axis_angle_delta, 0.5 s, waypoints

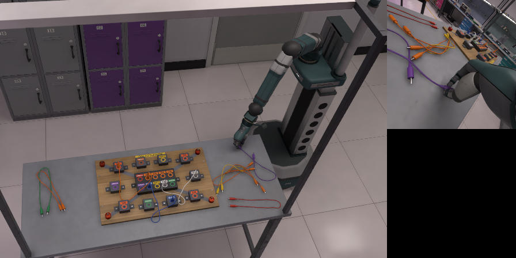R 578 408 16, -5 11 -99, 89 46 0, 1, tips 16 35 124, 16 57 125, 7 45 63. Base. Camera 1335 1668 1846, -22 -60 -77, -97 24 10

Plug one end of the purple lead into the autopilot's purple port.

position: 1.4 1.1 -0.1; rotation: -0.46 -0.38 0.80 21.9; gripper: 0.0; thumb: 0.0 1.0 -0.3; index: 0.1 -0.9 -0.3; middle: 0.0 0.0 0.0
base: 0.0 0.0 0.0
